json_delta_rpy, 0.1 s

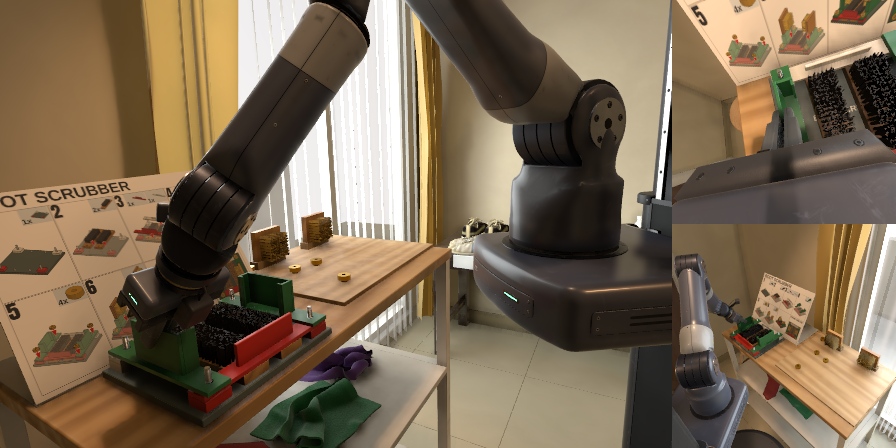R 636 82 83, 52 -38 -76, -60 -80 0, 5. Base. Camera 417 587 314, -4 -98 -20, -100 5 -6

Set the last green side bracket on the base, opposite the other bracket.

{"arm": {"grip": 0.18}}
